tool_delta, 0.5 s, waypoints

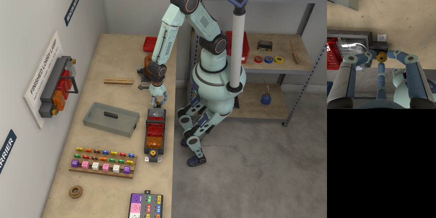R -32 1249 1133, -1 100 0, 51 0 86, 30, tips 0 -23 147, 20 12 146, -20 11 147. Base. Camera 1323, 0 76 65, 100 0 0

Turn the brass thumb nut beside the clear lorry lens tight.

R500500496500500384501t500501500i500500500m500500500 B500500500
